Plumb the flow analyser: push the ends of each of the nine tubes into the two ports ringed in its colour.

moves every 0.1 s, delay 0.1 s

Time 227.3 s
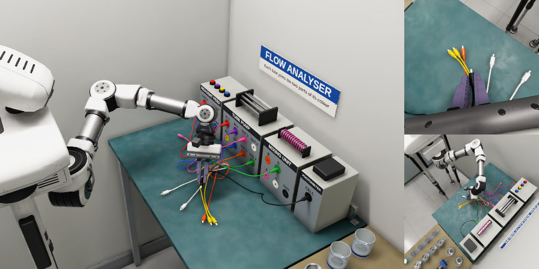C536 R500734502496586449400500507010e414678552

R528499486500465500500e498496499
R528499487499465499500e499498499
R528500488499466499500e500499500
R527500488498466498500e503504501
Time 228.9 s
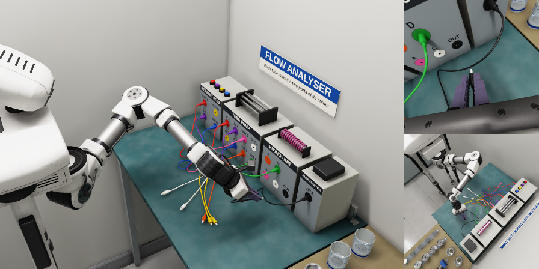C536 R546734486566572520530500404010e447678540

R535503520501488499500
R526509517
R516516511
R508520506
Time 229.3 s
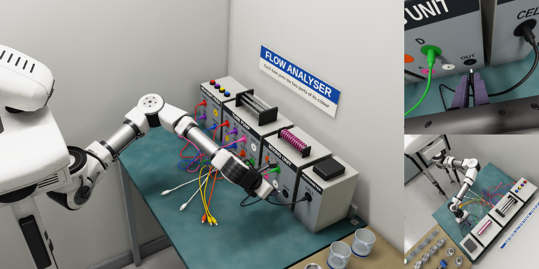C536 R560736493562571535549500413010e458681533

R503518503
R501511501
hold
hold
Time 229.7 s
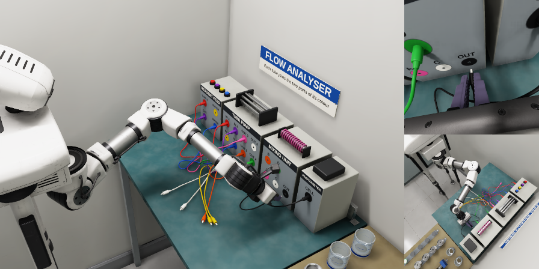C536 R563743495562571535549500413010e459685533

hold
R501497501500499500500
R502495503
R504496504500499501500
R506498505
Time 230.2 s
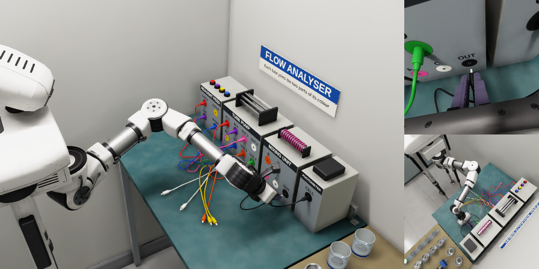C536 R563742495561571535550500413010e460685533

R508500504
R508500504
R509500504500500498500
R511500506501500497500
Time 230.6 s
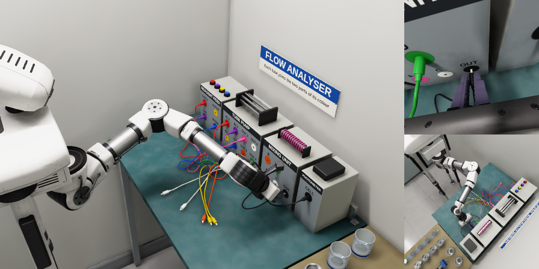C536 R566741497561571536550501414010e461685532

R514500507502500496500
R516500509502500496500
R515500509502500496500e502501498
R513500508e501498498
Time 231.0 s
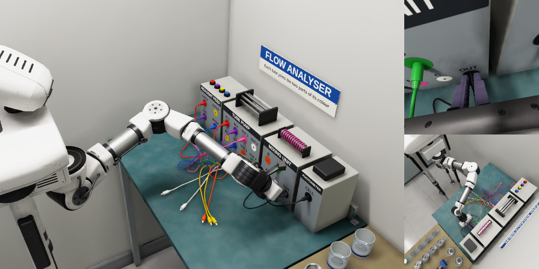C536 R568741497561570536550501414010e462686531

R509500506501500497500e499498500
R505500504500500498500e499500501
R501500502500500499500
R499499500500500500500
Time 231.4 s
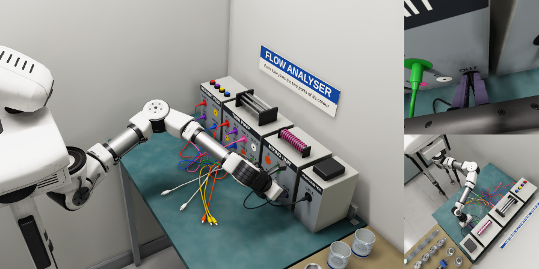C536 R568741497561571536550501413010e461685531

R498499500
hold
hold
R498499500500499500513
hold
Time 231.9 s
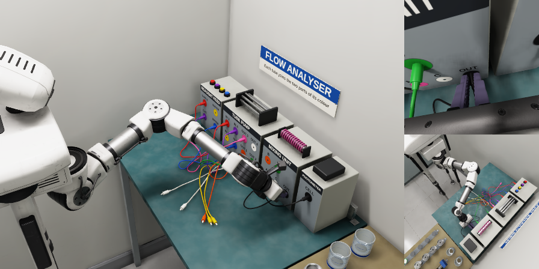C536 R568741497561570536550500413010e461685531

hold
hold
hold
hold
hold
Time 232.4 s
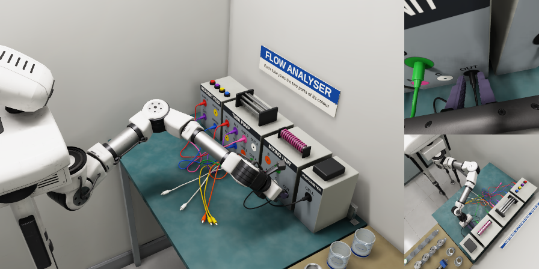C536 R567741497561570536550500414023e461685531

hold
hold
R495495497
R487489493499499500500
R472480484499493500500
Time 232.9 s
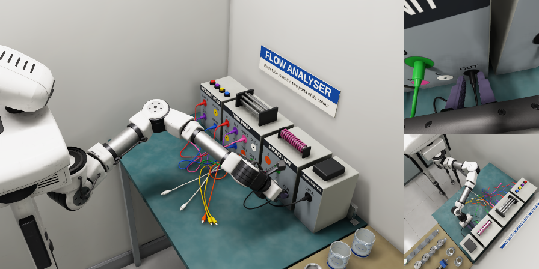C536 R567741497561571536551500414023e461684531

R459474478500486501500
R449473481500480501500e501490495
R446475493499477501500e499495499
R451485519499475501500
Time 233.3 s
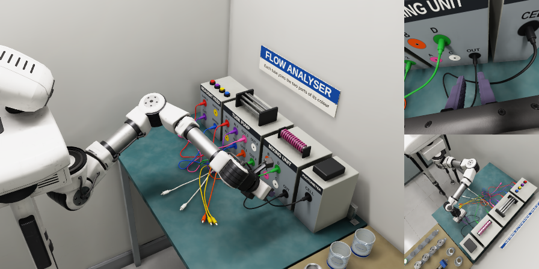C536 R551731490554571545564500423023e460678530

R458493541499475501500
R464500554499476501500
R467501558499476501500
R468502559499477502500
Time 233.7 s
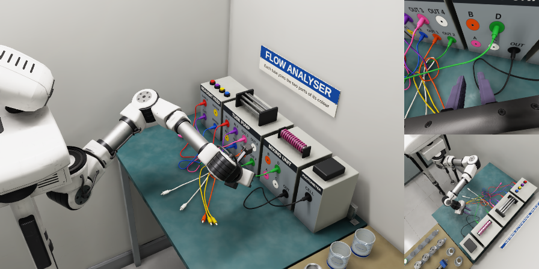C536 R533727503535572559586499449023e452677536

R469502559499477501500
R469503558499477501500
R469503558499477501500
R469503557499478500500
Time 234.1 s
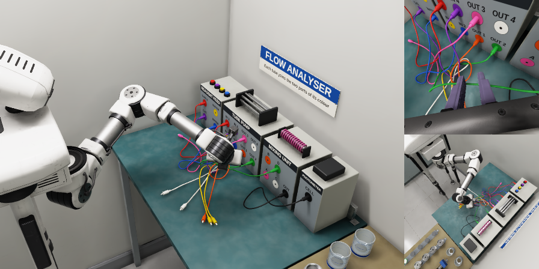C536 R520728527514574566598500480023e440677543

R468502557499478500503
R469502557499478500500e474490506
R469502557499477500500e477490504
R469501557500477500500e480497505
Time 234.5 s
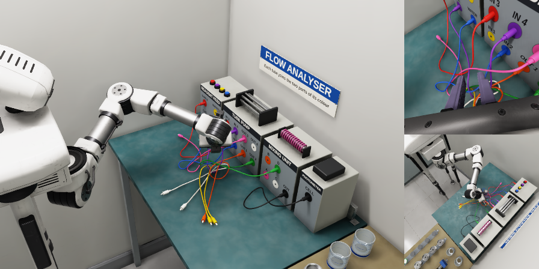C536 R507729551492575565599500512023e429677548

R469503557499478500500e481505507
R470503557499478500500
R470504555499478499500
R472512550499476499500
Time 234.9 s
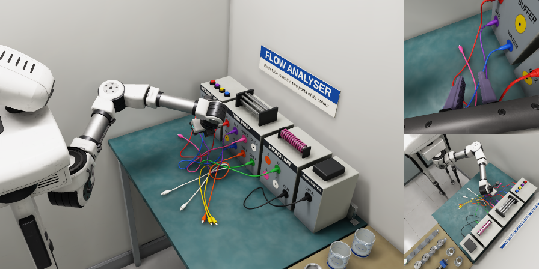C536 R494730575472576558590500543026e421677550

R475521542500475499500e505509502
R485527526500479500500e512507499
R493526512500485500500e513511500
R499518502500492500500
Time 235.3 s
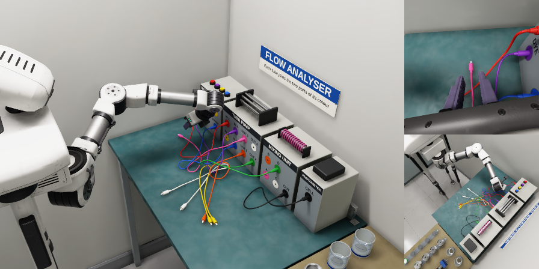C536 R484738592455577545571500571026e422681551

hold
hold
hold
hold
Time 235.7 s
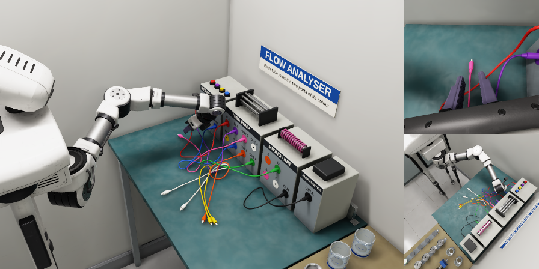C536 R484742593452577541565500576026e424684551

R491510508493507493500
R482520516487514487500
R478524518486516486500
R484522514489513490500
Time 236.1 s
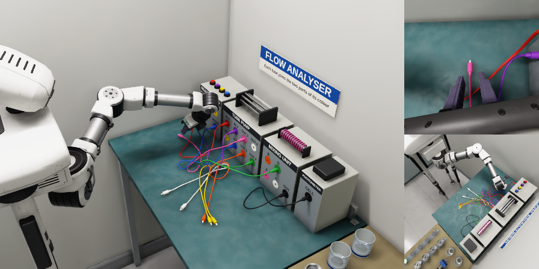C536 R481746596463585538572501569026e415685554

R492519507493508494500
R496514503497503498474
hold
R500502501
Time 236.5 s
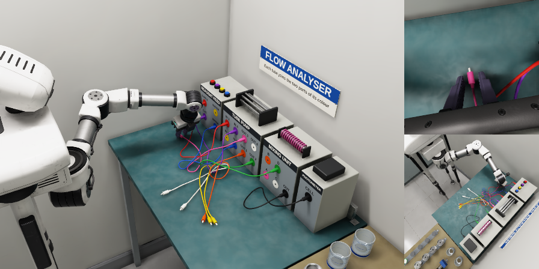C536 R476754600476592532581500559026e404689556

hold
R500500500
hold
hold
hold
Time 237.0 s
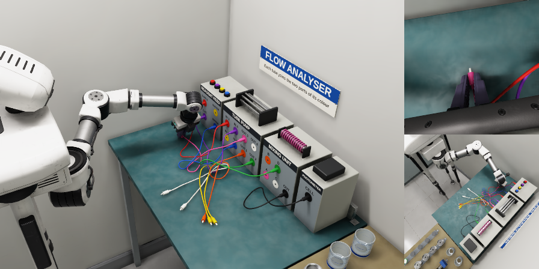C536 R476754600476591532580500559010e404689556

R500484498500503500500
R502467495501508501500
R505452486502514501500
R510448476502519501500
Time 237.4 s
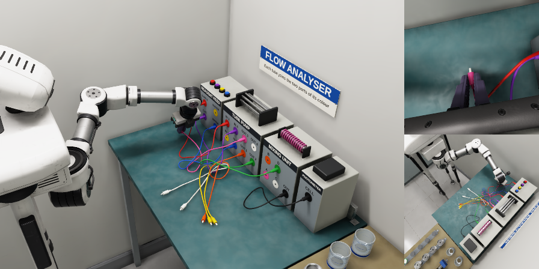C536 R477745598478591535585500553010e403686555

R517457462503523501500
R523471451504525502500
R528482444504526501500
R529487441503527501500e506494498
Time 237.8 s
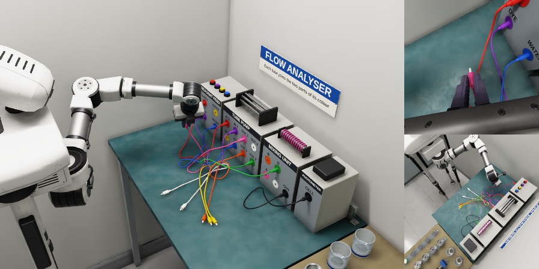C536 R484729581490588546597500522010e400674551

R530490441503527501500e511508503
R532491442503527500500e516509503
R534493442504526499500e520503500
R535494442504527499500
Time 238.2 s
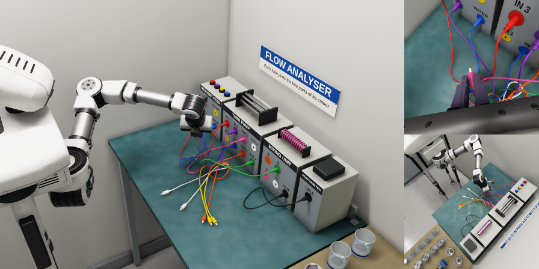C536 R497725557508586551599500484010e404675551

R537497443503527499500
R539498444503527498500
R540499444503527497500e532509498
R540499445503527497500e535520500
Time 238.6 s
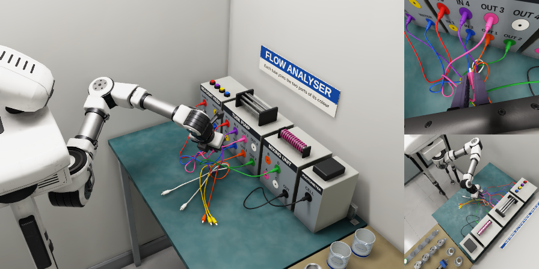C536 R513724533529582549585500448010e415674550

R541502449503527497500e535520498
R544504456502526497500
R546509474502522497500
R547512493501517498500
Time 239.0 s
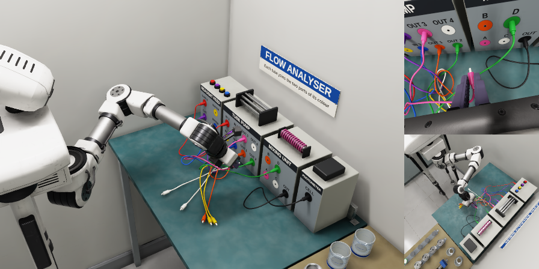C536 R530724514549579537560500420010e429680549

R543510509500510498500
R536507516500504499500
R523512514500501499500
R512521508
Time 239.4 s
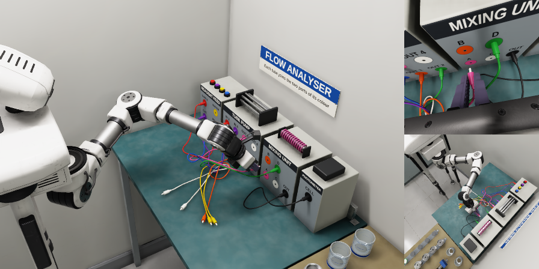C536 R547728517554578531549500413010e438685547

R505527505
R502527502
R500524501
R500519500
